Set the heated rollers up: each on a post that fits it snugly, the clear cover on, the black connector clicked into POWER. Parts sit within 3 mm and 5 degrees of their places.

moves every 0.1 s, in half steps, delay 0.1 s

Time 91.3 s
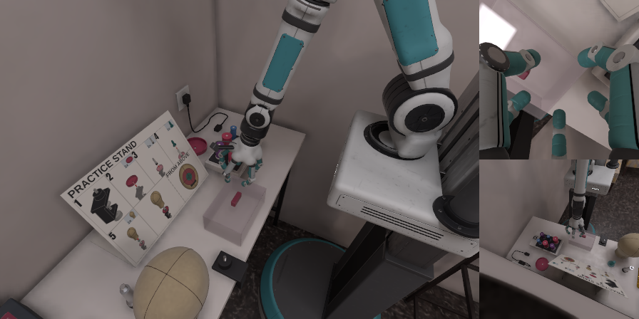C544 R502652388479598504566511575075t500454647i543486647m526537647r473537647l457486647e551496379

R505502434494508499500
R504508452496504501500
R503512468
hold
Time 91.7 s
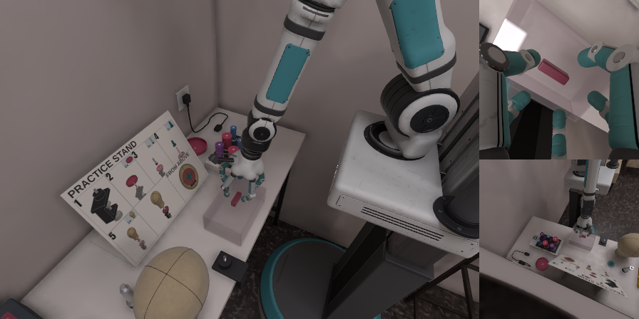C544 R503653375479598502570514570075t500454647i543486647m526537647r473537647l457486647e551496372

R502500496
hold
hold
R503516500500498500500t500502500i498501500m499498500r501498500l502501500
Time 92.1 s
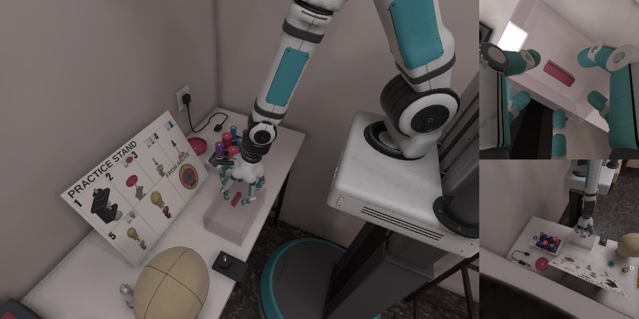C544 R503654374479598501570514570075t500454647i543486647m526537647r473537647l457486647e549497371

R504534502t500505500i495502500m497496500r503495500l505502500
R502542503t500505500m497496500l505502500
R500540503500498500500t500505500i495502500m497496500r504495500l505502500
R501534502t500505500i495502500m497496500r504495500l505502500
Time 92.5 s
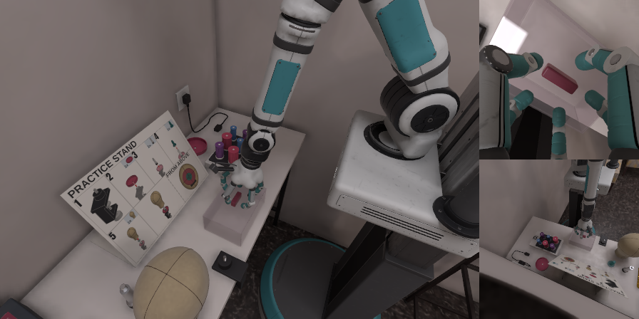C544 R503661374479598501569514571066t500459647i539487647m524533647r476533647l461488647e544501372

R501524502t500505500i495501500m497496500r504495500l505502500
R501512502t500505500i495501500m497496500r504495500l506502500
Rt500505500i495501500m497496500r502497501l506501500
Rt500505500i495502500m497496500r502497501l506501500
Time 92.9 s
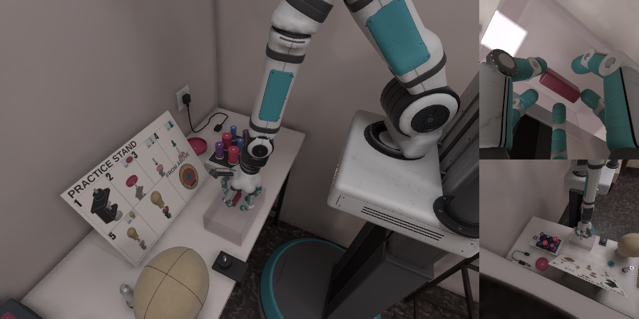C544 R503666374480598501569513571051t500465647i533489647m521528647r482525646l468490647e539505372

Rt500500499i495502500m497496500r502497501l506502500
Rt500499500i495502500m500499500r502497501l506502500
Ri495502500r502497501l506502500
Ri495502500r502497501l506502500
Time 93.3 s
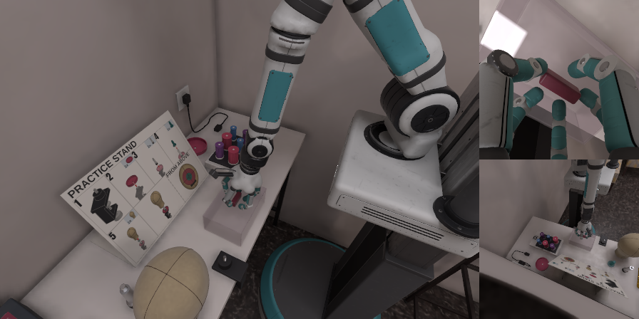C544 R502666374480598501569513571046t500465647i528491647m519527647r485521646l474492647e538505372

Ri495502500r502497501l506502500
Ri495502500r502497501l506502500
Ri495501500r503497501l506502500
Ri495501499r503497500l506502499
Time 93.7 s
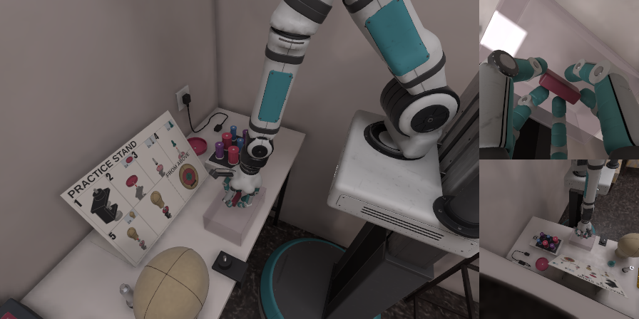C544 R502666374480598501569513571043t500465647i522493647m520527647r488516646l481494647e538505372

Ri495502500r503496500l506502499
Ri495502500r503496500l506502499
Ri496502500r503496500l501500500
Ri499500500r502498500
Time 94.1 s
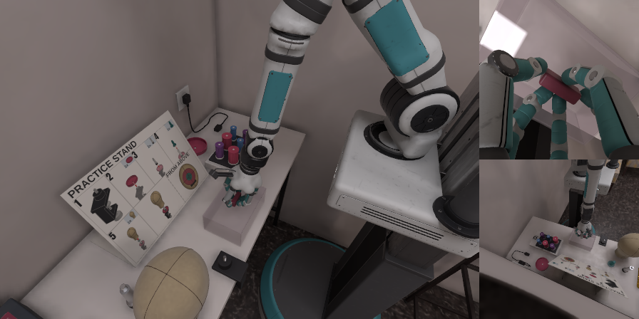C544 R502666374480598501569514571040t500465647i517494647m520527647r491512647l486495647e538505372

Rt500508497i491503495m494492496r505493495l509503495
Rt500514494i483506489m489485492r509487489l518506489
Rt500518493i477508485m485480489r513482485l523508485
Rl521506485
Rr513485487l520505486
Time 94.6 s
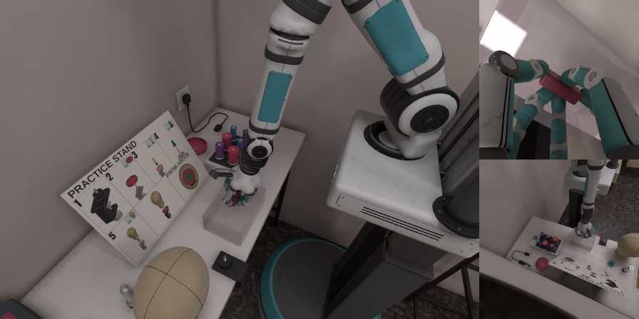C544 R502666374480598501569514571034t500468646i516495646m518526646r492509645l488497646e538506372

hold
Rm487480489
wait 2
R504472502
R504446505
R501422514500502500500
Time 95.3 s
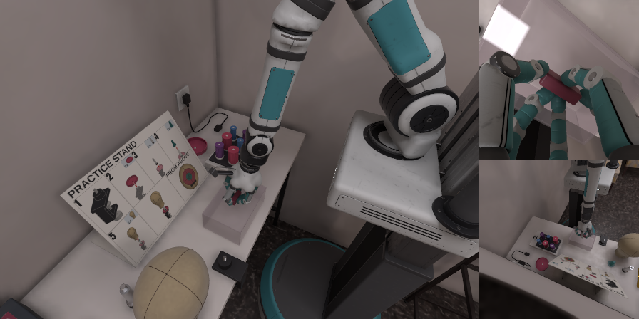C544 R502662374480598501569514571034t500468646i516495646m518526646r492509645l489497646e540504372

R502408526500504500500
R500406543500504500500r514486487l521504486
R499414558500502497500
R496428574
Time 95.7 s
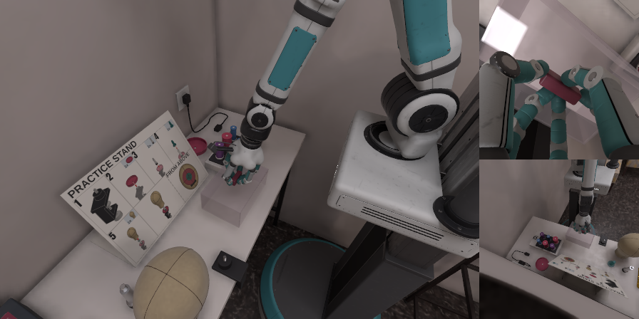C544 R502644381480598502571513570034t500468646i516495646m518526646r492510645l489497646e557492373

R497442585502500496500
R497458595501498494500
R495470599m488479489r514487488
R496482604500498497500
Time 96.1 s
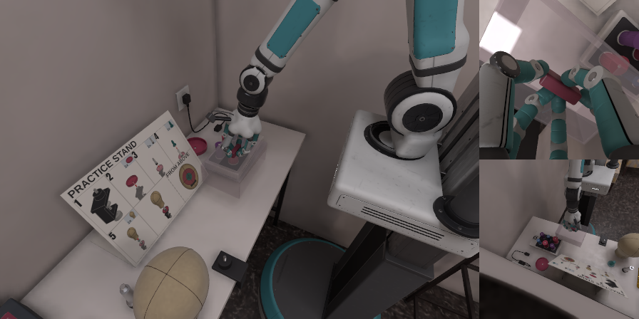C544 R501633397483598502571511570034t500468646i516495646m518526646r492510645l489497646e568488378

R496488604502496496500
R497490605500494497500
R496494604500496497500
R496496601502498499500
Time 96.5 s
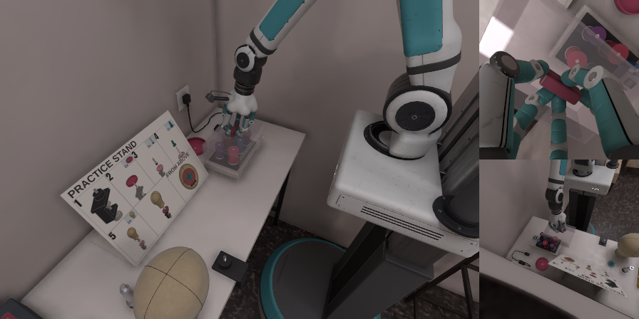C544 R500630422485599500568510572034t500468646i516495646m518526646r493510645l489497646e566490387

R497498595502498499500t500516493r515488488
R499502584
R499506568500502500500
R500510546
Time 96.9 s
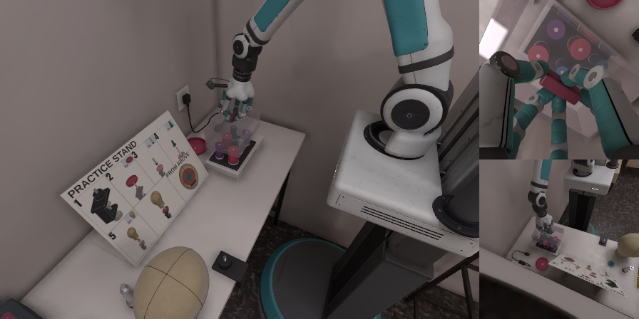C544 R499631442486599500568509573034t500468646i516495646m519525646r493510645l489497646e562495397

R502514526
R503510510l520503487
hold
R502496499
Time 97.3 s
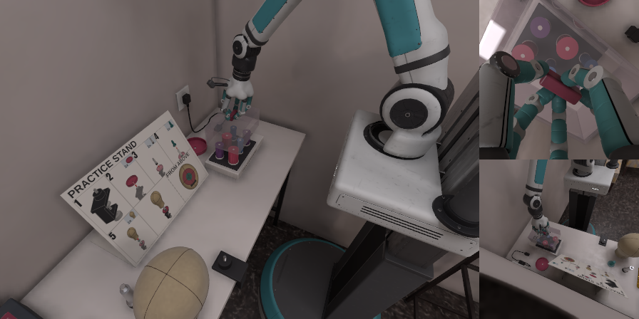C544 R498634447486599500568509572034t500468646i516495646m519525646r493510645l489497646e560498402

Rr515489489
hold
hold
R504506499500502503500
R507516500
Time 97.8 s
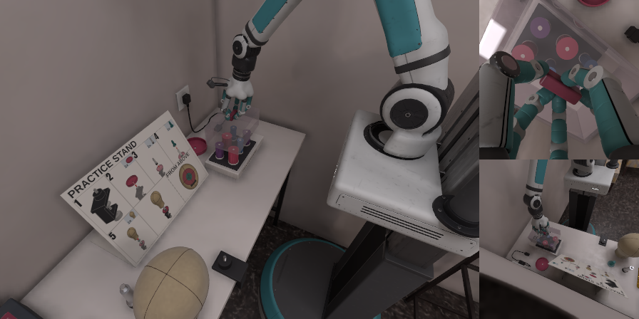C544 R498634447486599501568509572034t500468646i516495646m519526646r493510645l489497646e560497401

R507520500499502506500
R507522500
R506532498500500503500
R503542498
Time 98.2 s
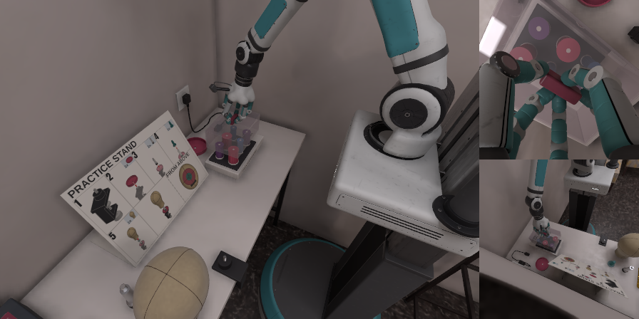C544 R499640447483599500569512571034t500468646i516495646m519525646r493510645l489497646e559499403

R502546499
R503546500r515490489l520502487
R503538500
R503528500
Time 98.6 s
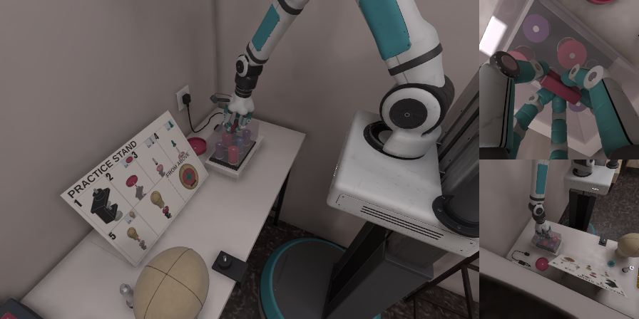C544 R499650447483599500569512571034t500468646i516495646m519525646r493510645l489497646e554504408

R503512500
R503502500
hold
R502496499
hold
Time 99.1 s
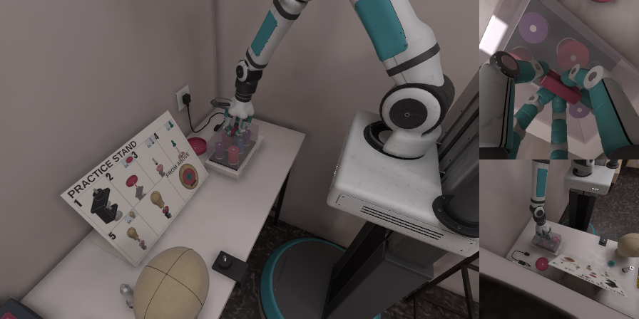C544 R499653447483599500569512571034t500468646i516495646m519525646r493510645l489497646e552507410

Ri478507485r515491490l519501488
R502498499
R500500500
R500502500500500503500
R503504500
R503506500
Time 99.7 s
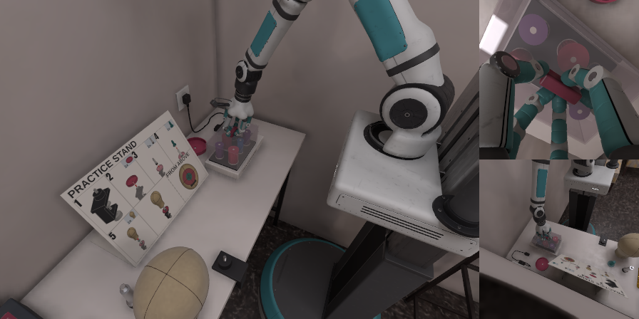C544 R499654447482598500569513572034t500468646i516495646m519525646r493510645l489497646e552507410

R503506500
R503506500
R503508500
hold
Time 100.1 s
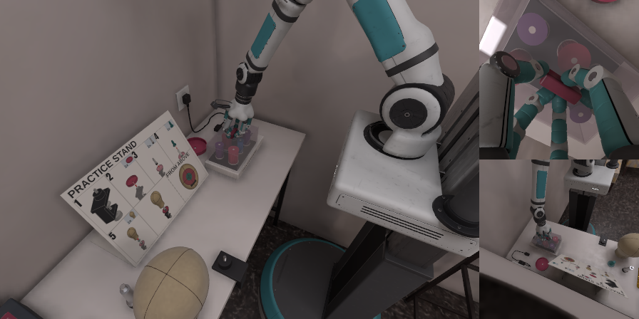C544 R499656447482598500569513571034t500468646i516495646m519525646r493510645l489497646e551508411

R502500499
Rt500517492m487479488r515492490
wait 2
Rt500508497i488504494m493489495r507495496l510500495
R502498499t500499500i499500500m500499500r500499500l500500501
Ri501500500m501500500r500501500l499500500
R502498499r500501500
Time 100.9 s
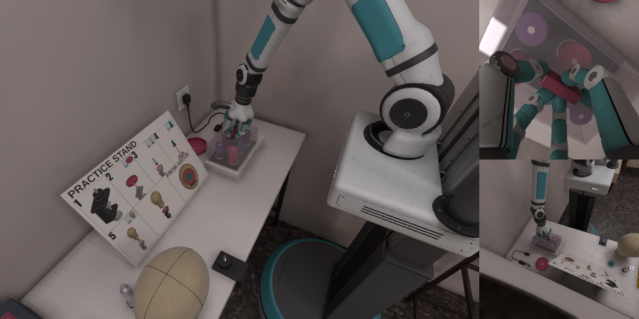C544 R499657447482598500569513571036t500468646i517495647m519526646r493511646l488497646e551509411

Rt500499500i500500499m500500499r500501499l499499499
R502494499i500500499
R503480500t500495500i504498500m502503500r497505500l495498500
R501468504t500492500i512495499m505507500r492511500l488496500
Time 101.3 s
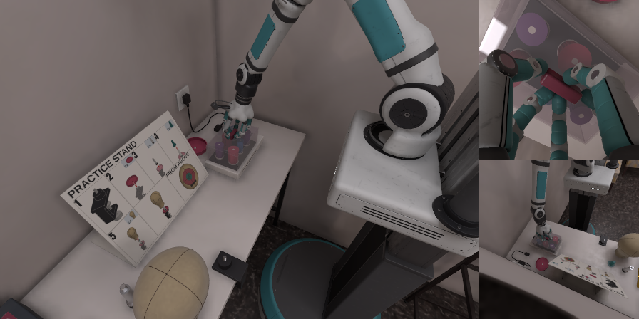C544 R499656447482598500569513571040t500466646i519495647m520528646r492512645l486496646e551508411

R497462522497506500500t500491500i517494499m506508500r489514501l484494500
R491462542494514499500t500495500i514495500m504505500r489514501l484494501
R488474560493522500500t500499500m501501500r492510501l487495501
R485486567488530501500t500501500m499499500
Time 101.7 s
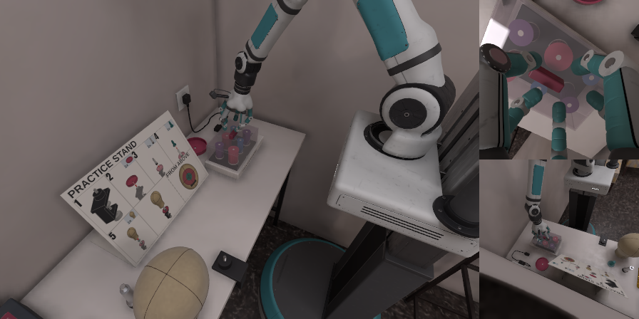C544 R497648453482598499574515566064t500457646i534489646m526535646r481526646l470490646e554506410

R487494565486534501500t500502500m498498500r498503500
R487496562487534500500t500503500m498498500
R489498558487532500500t500503500m498497500l499500500
R490500556486532501500t500503500
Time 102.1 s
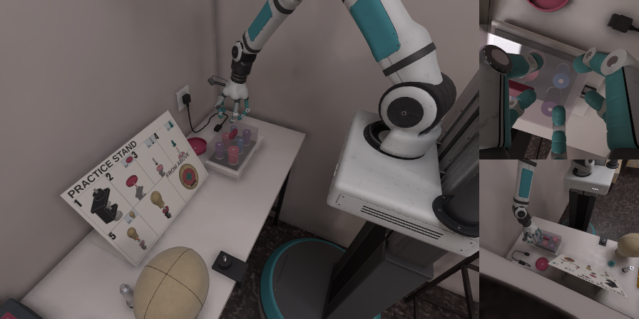C544 R494647467481598493588520544063t500459646i536488646m524533646r478530647l464488647e554512418

R490504553486532501500
R490506553487532500500
R489510551487532500500
R490514550484532499500
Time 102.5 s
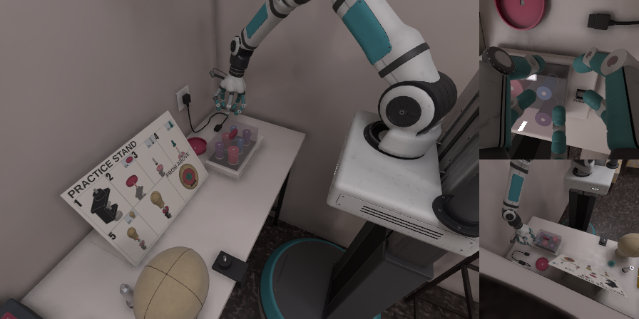C544 R491648479479597488595523519061t500462646i536488646m523531646r478531647l464488647e553520425

R491520547484532499500
R491526547484532499500
R491534542483532498500
R493542538485532497500
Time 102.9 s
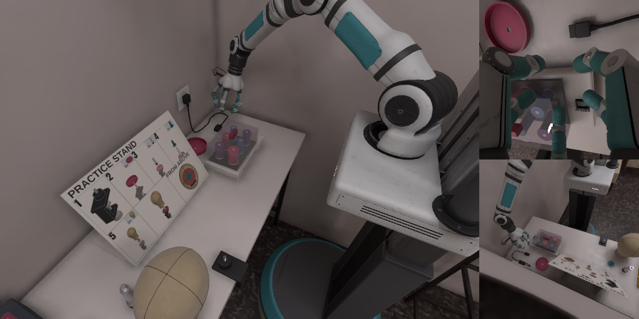C544 R489653488476595482597523496061t500462646i536488646m523531646r478531646l464488647e552532433

R494552532485530497500
R494560525485528497500
R498564517486524498500
R500560507489520498500
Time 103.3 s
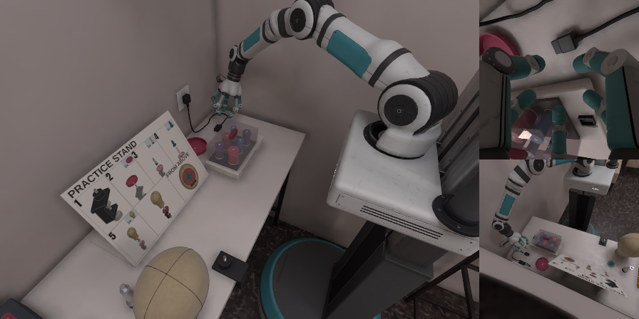C544 R487664496475594475594518471061t500462646i536488646m523531646r478531646l464488647e551549440

R501548502494514499500
R502534499497508500500
R502516499
hold
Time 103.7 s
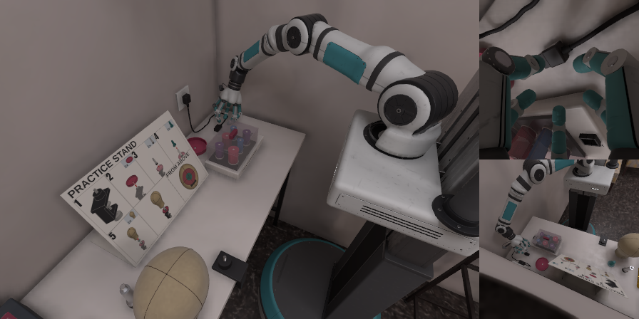C544 R487676497473592472590514459061t500462646i536488646m523531646r478531647l464488647e551561443

R500498497
hold
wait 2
R500496497
hold
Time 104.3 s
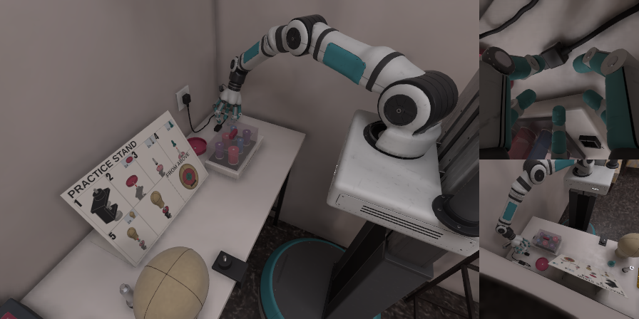C544 R487676497473592472590515459061t500462646i536488646m523531646r478531646l464488647e550562443

hold
hold
Rt500479500i492503502m495493502r505493502l508503502
Ri490503501m494492501r506492501l511503500
Ri489504500m493491500r507490500l512504499
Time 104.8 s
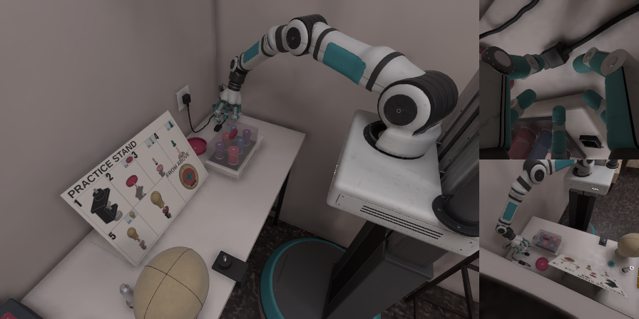C544 R487676497473592472590515459062t500457647i535489647m522530647r478530647l465489647e550561443

Ri486504497m492489498r509488497l514505497
Ri486504496m492489497r509488496l514505496
Ri486504495m492488496r509488495l514504495
Ri487505495m492488495r509488494l514504494
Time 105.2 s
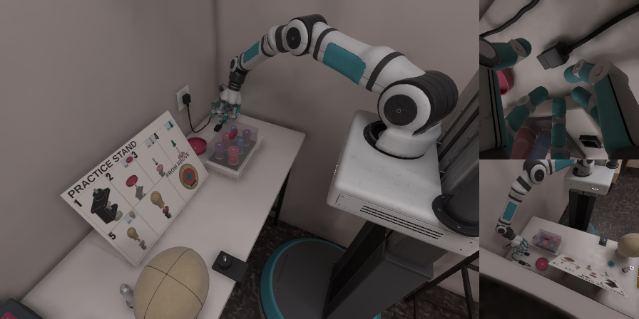C544 R487676497473592472590515459054t500441646i522493646m514519647r487518646l479493646e550562443

Ri487504494m492489494r508489494l513504494
Ri487504494m492489493r508489493l513505493
Ri488505493m491489493r508489493l512506493
Ri488506493m491489493r508488492l512507492
